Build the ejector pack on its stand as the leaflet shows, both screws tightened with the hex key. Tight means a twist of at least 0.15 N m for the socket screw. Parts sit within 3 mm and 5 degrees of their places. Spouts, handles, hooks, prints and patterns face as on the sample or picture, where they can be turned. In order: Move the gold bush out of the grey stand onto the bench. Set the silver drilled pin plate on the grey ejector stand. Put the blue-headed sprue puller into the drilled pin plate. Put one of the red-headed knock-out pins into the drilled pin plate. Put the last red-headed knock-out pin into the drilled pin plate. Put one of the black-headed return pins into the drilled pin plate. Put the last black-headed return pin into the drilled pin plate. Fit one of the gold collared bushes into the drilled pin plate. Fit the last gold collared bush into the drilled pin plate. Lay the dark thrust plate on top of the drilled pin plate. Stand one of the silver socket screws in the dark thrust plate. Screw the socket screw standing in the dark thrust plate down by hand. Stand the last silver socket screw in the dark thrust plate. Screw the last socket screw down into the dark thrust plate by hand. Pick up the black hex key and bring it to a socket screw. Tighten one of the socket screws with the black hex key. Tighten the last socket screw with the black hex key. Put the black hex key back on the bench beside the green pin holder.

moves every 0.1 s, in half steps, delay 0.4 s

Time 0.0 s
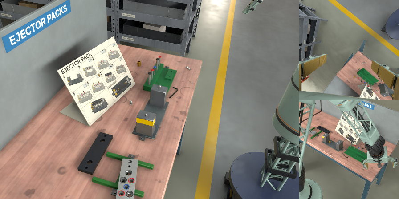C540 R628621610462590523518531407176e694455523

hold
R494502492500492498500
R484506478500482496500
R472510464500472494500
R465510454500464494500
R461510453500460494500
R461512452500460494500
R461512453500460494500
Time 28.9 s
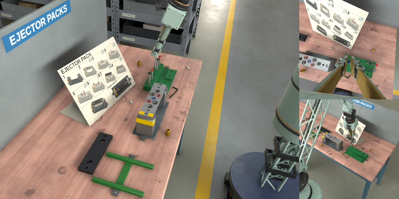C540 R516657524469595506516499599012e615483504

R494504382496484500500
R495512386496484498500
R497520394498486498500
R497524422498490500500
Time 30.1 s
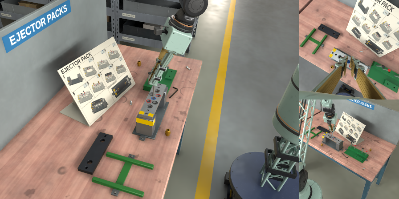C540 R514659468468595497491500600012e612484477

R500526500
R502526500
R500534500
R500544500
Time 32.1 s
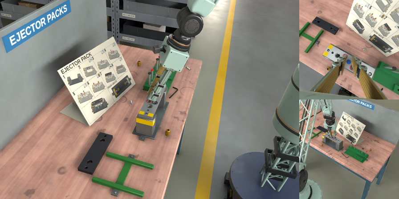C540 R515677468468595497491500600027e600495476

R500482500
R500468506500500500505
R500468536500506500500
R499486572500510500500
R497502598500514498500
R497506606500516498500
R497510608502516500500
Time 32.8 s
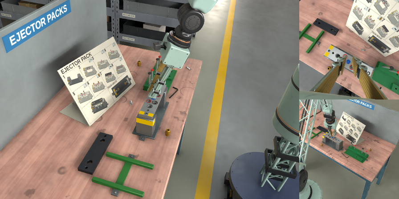C540 R515674468468595497491500600027e602493476

R497512612502516500500
R499512614502516500500
R499512614502516500500
R499510612502516500500
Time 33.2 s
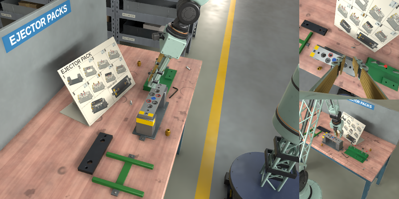C540 R514673488469595500501501600032e603492486

R497510612502516500500
R497510608502516500500
R499510600502514500500
R501506576504512500500
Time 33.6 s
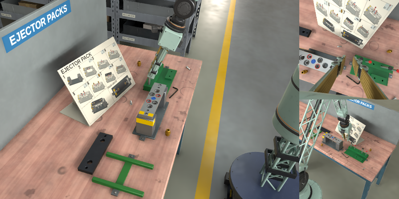C540 R514675511469595503512501599032e601494499

R499504552504508500500
R500502526
hold
hold
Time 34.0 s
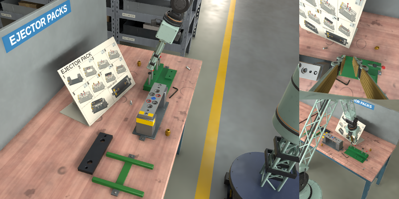C540 R513677531470595506522501598032e600497511

R500500498
hold
hold
hold
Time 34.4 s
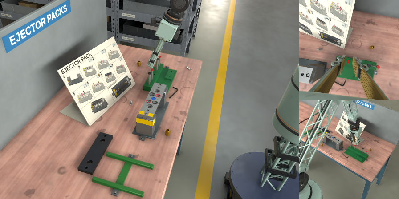C540 R513678536470595507524500597032e600497515

R500516500
R500530500
R500540500
R500534500
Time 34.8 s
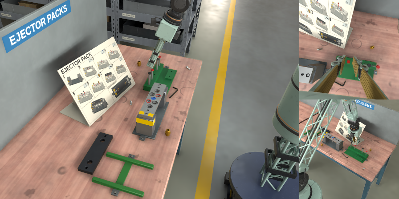C540 R513678536470595508524499597032e600497514

R502520500
hold
hold
R500500500500500502468
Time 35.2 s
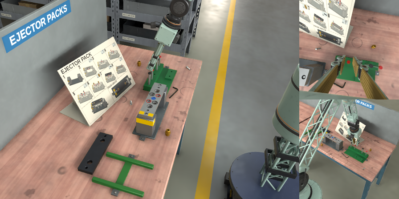C540 R514683536470595508524499597032e597501515

hold
hold
hold
hold
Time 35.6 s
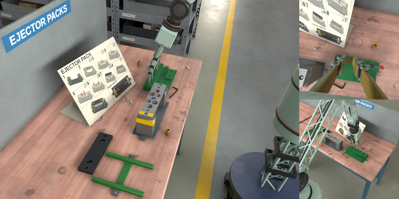C540 R514685536470595508524500597032e596502515

hold
hold
hold
hold
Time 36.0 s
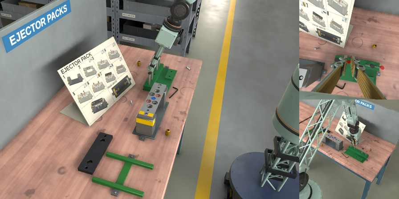C540 R514685536469595508524500597015e596502516

hold
R500482500
R500460500
R500436498
R500424492498496498500
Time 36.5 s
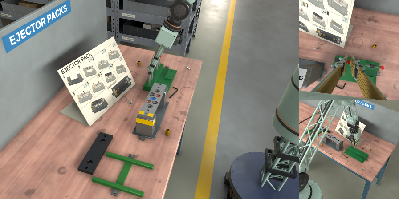C540 R514685536469595508524500597014e596502515

R502414474500492498500
R505406454500488498500
R507416430500486500500
R507432414500486500500
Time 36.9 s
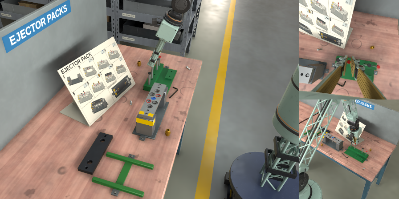C540 R514676536469595508524500597014e600498514

R507450400498486500500
R509464394498486498500
R511476392498486498500
R511484388498486500500
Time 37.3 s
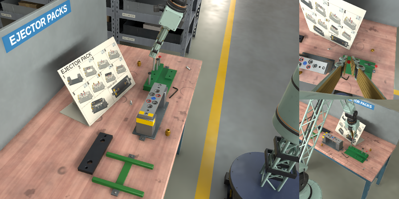C540 R515659526468595506516499599014e611486508

R510492386498486500500
R511500388498486498500
R509512392496488498500
R509520404496488498500
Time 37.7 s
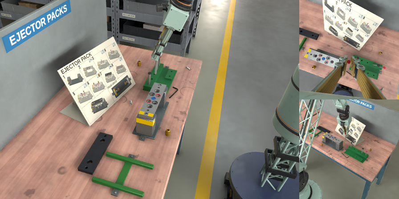C540 R517651504468595503507499600014e617480496

R507524428496490500500
R505524452498492500500
R504516478
R500508492
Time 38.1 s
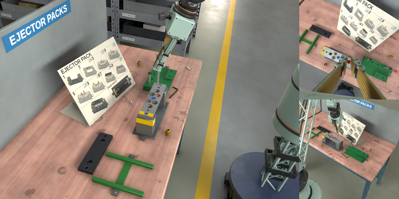C540 R519652482468595501498499600014e619479485

hold
R500500502498500500500
hold
hold
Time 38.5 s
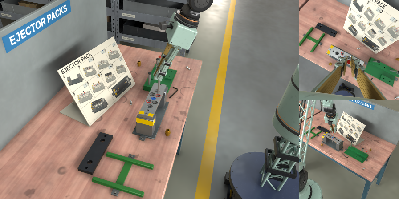C540 R519656473468595499494499600014e617481479

hold
R500510500
R500522500
R500530500
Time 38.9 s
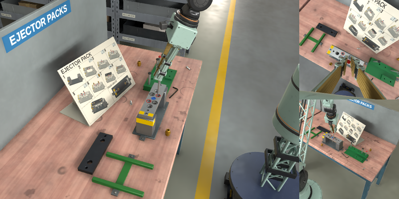C540 R519656473468595498494500600014e616481480

R502530500
R502538500
R500550500
R500560500
